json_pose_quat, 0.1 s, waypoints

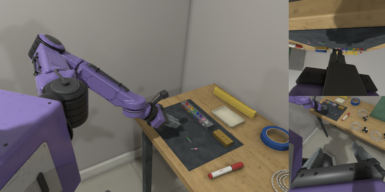R 301 23 1022, 13 69 -71, 99 -9 10, 94. L 289 579 789, 67 44 -60, -49 87 10, 6. Base. Camera 373 -122 1412, -24 78 -58, 96 29 0
{"right": {"position": [0.301, 0.023, 1.022], "rotation": [0.219, -0.670, -0.639, -0.308], "gripper": 0.094}, "left": {"position": [0.289, 0.579, 0.789], "rotation": [0.419, -0.205, 0.871, 0.155], "gripper": 0.006}, "base": [0.000, 0.000, 0.000]}

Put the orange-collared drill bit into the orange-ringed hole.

{"right": {"position": [0.301, 0.023, 1.023]}, "left": {"position": [0.297, 0.587, 0.801], "rotation": [0.369, 0.036, 0.907, 0.203], "gripper": 0.000}, "base": [0.000, 0.000, -0.001]}
